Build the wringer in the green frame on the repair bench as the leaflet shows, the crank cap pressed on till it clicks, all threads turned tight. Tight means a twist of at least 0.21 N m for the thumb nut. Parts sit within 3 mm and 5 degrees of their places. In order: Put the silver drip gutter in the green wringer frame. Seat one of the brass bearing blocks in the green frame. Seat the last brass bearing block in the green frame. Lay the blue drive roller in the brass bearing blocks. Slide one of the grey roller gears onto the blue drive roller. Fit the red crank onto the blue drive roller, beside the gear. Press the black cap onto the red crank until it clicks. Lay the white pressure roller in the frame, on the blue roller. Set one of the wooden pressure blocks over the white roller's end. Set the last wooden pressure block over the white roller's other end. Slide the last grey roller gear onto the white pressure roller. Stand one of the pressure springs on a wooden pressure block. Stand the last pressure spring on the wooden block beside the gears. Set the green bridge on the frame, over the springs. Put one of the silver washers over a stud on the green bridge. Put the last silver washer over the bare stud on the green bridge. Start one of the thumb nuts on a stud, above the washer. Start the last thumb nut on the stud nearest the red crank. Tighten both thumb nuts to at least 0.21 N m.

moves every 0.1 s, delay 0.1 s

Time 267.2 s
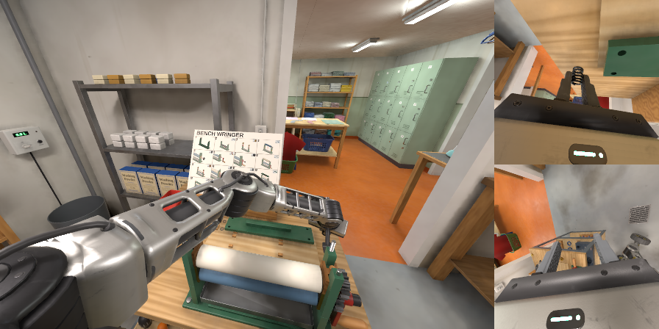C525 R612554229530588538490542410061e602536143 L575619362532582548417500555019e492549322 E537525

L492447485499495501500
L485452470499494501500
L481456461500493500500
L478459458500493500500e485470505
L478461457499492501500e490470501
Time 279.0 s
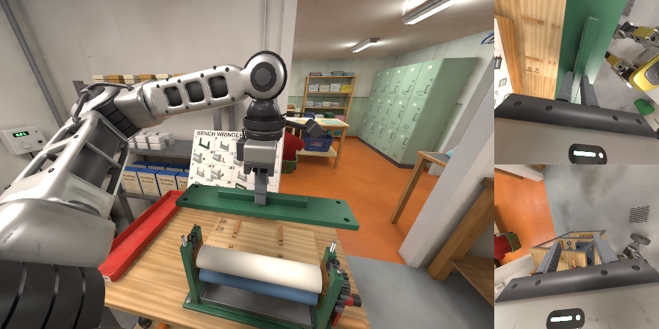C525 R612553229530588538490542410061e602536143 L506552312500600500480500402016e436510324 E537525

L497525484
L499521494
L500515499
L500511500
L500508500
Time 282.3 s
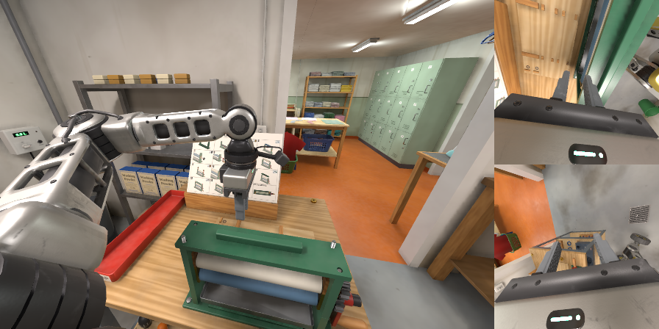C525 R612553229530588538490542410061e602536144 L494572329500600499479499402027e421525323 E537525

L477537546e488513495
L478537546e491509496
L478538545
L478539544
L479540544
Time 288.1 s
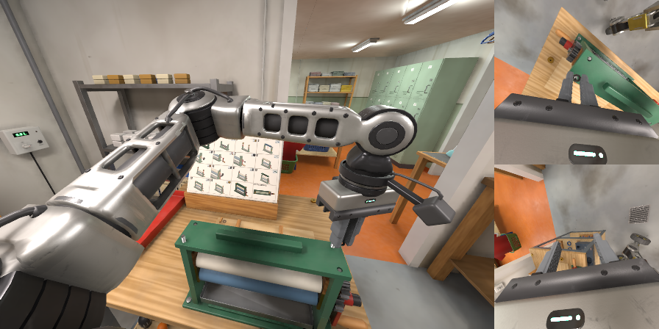C525 R612553229530588538490542410061e602536144 L544567301500600500402500482015e476512325 E537525

hold
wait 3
L499500506
L498501511
L498505509
L499509504
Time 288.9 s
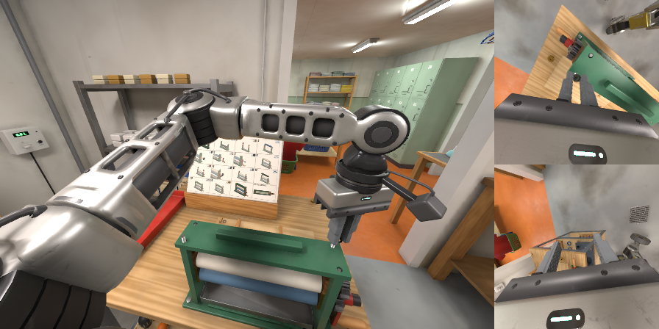C525 R612553229530588538490542410061e602536144 L543567304500600500402500482015e474513326 E537525

L500511500
L500511500
L500510500
L500507500
L500504500
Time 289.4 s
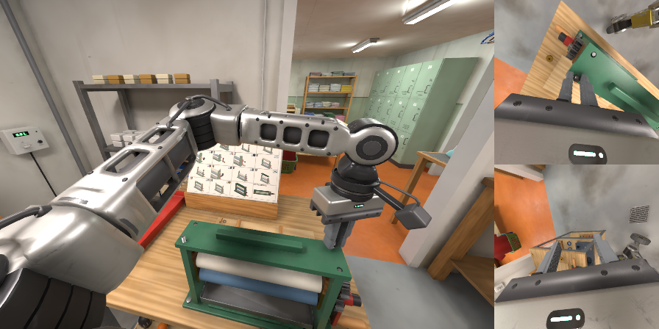C525 R612553229530588538490542410061e602536144 L543573304500600500402500482015e475515326 E537525

hold
hold
hold
L500500500500500500513
hold
hold
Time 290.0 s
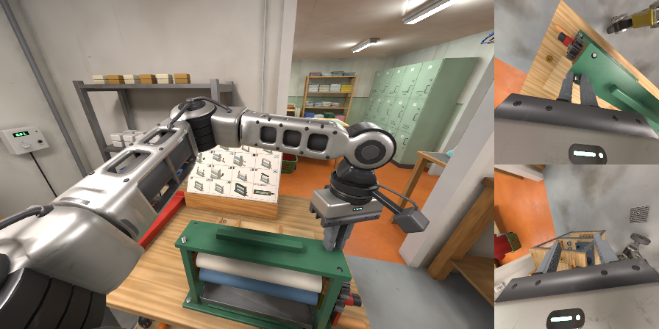C525 R612553229530588538490542410061e602536144 L543573304500600500402500482028e475516327 E537525

hold
L500494500
L500484500e499490497
L497473503500497500500e495485496
L492466509500493500500e489484497
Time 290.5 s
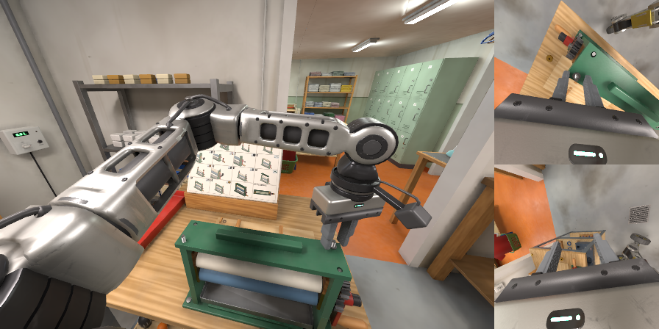C525 R612553229530588538490542410061e602536144 L543569304500600500402500482028e474512326 E537525

L482475520500487500500e477491502
L470498533500482500500e465503507
L462517541499478500500e457512509
L461524543499476500500e457515507
L462525542500475500500
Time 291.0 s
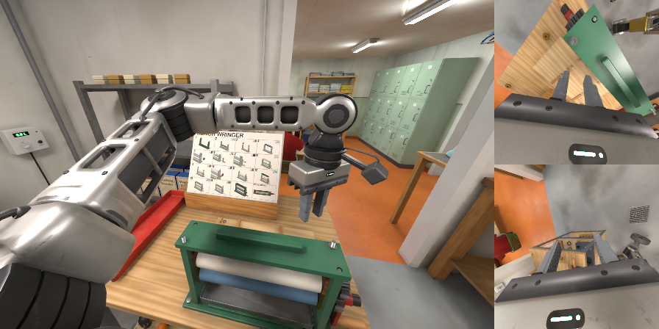C525 R612553229530588538490542410061e602536143 L529566320500600500412500453028e455514328 E537525

L463527542500473501500
L463527541500473501500
L463527541500473500500
L463528541501474500500e471513496
L463528541501475500500e474511495
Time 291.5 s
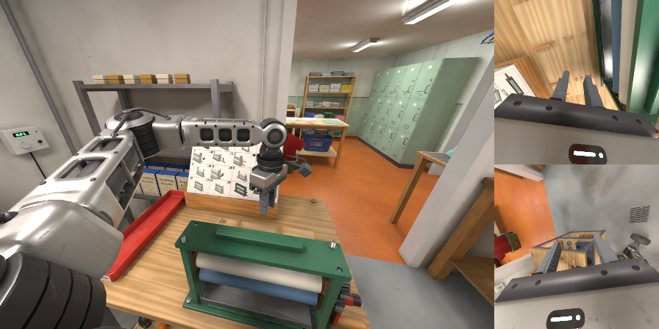C525 R612553229530588538490542410061e602536144 L512578340500600499441500419028e440522329 E537525

L463528541500478500500e480512496
L463529541500480501500
L463529540500485501500
L464529540501491500500
L464531539
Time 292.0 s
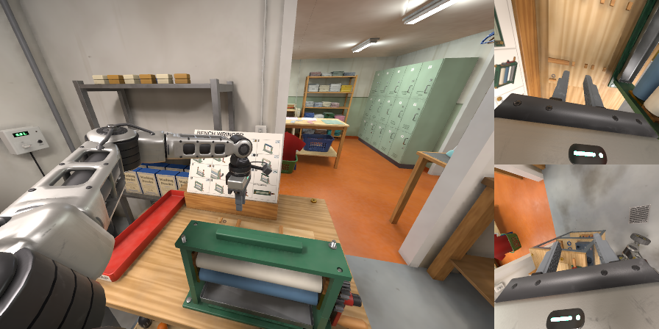C525 R612553229530588538490542410061e602536144 L492594362500600499477499403028e430529327 E537525

L465533538
L471534532500500500500
L480534523e509510503
L489529513
L497520506
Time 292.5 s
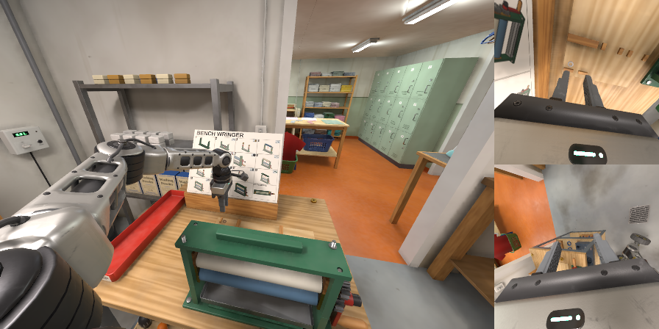C525 R612553229530588538490542410061e602536144 L475613381500600499480499402028e431537328 E537525

L500512501
L501505500
hold
hold
hold
hold
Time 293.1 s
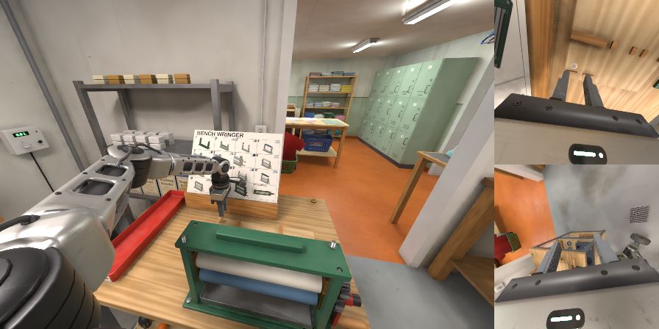C525 R612553229530588538490542410061e602536144 L474618382500600499480500402028e432538328 E537525

L501512500500500500508
L502524500
L502528500501501500500
L501525500
L500519500500500500500
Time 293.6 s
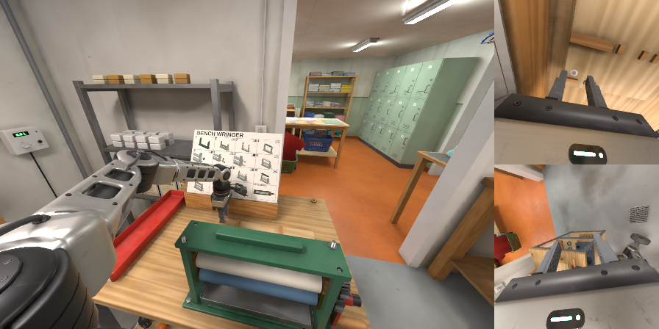C525 R612553229530588538490542410061e602536144 L475627382500600500479500402036e434542329 E537525

L500512500
L500506500
hold
hold
hold
L500501500500500500477
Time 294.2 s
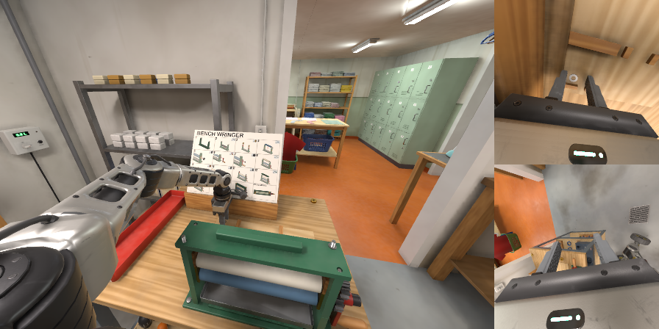C525 R612553230530588538490542410061e602536144 L475632382500600500479500402036e436545329 E537525

hold
hold
hold
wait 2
L500500500500500500505
L500500500500501500500
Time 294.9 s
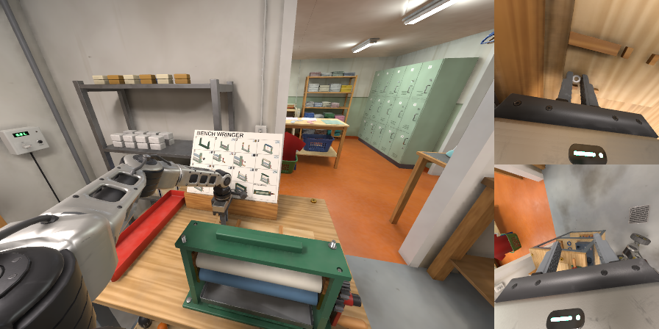C525 R612553229530588538490542410061e602536144 L475632382500600500479500402018e436545329 E537525

L500500500500508500500
L500500500500515500500
L499500500500518500500e500498500
L500500500500517500500
L501500500500511500500
